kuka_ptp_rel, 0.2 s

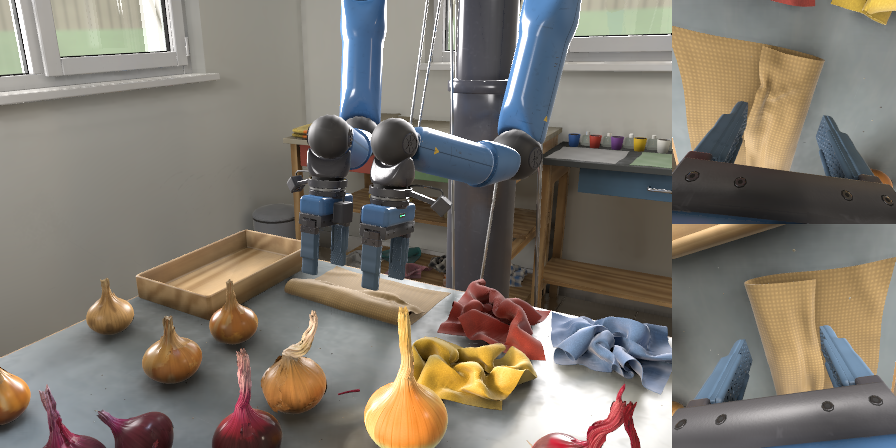R joints -26 14 93 -3 -100 -66, 505 -24 63, 14 1 -99, -99 -2 -14, 74. L joints -16 9 100 -2 -101 -73, 503 101 63, 15 0 -99, 99 2 15, 74. Torso joints 656. Base. Camera 1262 589 452, -75 -58 -31, -60 80 -3

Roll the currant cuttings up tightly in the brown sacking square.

R: PTP_REL {A1 1.62, A2 4.69, A3 -7.77, A4 2.87, A5 -2.94, A6 -0.97}
L: PTP_REL {A1 1.40, A2 4.64, A3 -7.33, A4 2.16, A5 -3.55, A6 -0.86}
